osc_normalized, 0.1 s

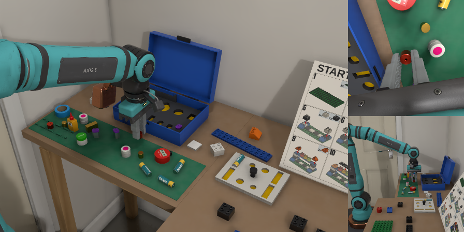R 525 -16 832, 0 1 -100, -100 -4 0, 18. Camera -196 -624 1582, 67 45 -59, 56 -83 0

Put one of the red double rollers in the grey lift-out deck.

[0.045, -0.168, 0.011, 0.000, 0.004, 0.029, 0.82]
